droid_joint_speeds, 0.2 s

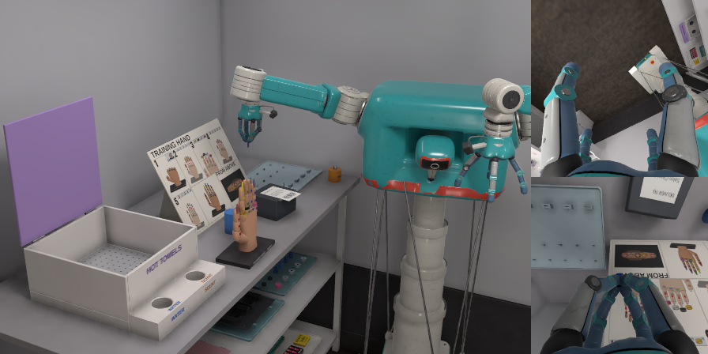R joints 94 73 102 118 82 79 63, -76 -630 216, 0 -8 -100, 59 -80 6, 2, tips 0 -8 123, 7 0 123, 0 7 123, -7 0 123. L joints 103 47 -71 83 -73 101 -30, 488 148 348, 0 0 -100, 0 -100 0, 126, tips 0 73 123, 73 0 123, 0 -73 123, -73 0 123. Torso joints 457. Base. Camera 2011 64 921, -89 -27 -36, -29 96 0

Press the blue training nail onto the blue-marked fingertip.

[0.05, -0.78, -0.23, 0.28, -0.01, 0.24, 0.42, 1.00, 0.000, 0.000, 0.000, 0.000, 0.000, 0.000, 0.000, 0.000, 0.000, 0.000, 0.000, 0.000, 0.00, 0.00, 0.00, 0.00, 0.00, 0.00, 0.00, 0.00, 0.000, 0.000, 0.000, 0.000, 0.000, 0.000, 0.000, 0.000, 0.000, 0.000, 0.000, 0.000, -0.001, 0.000, 0.000, 0.00]
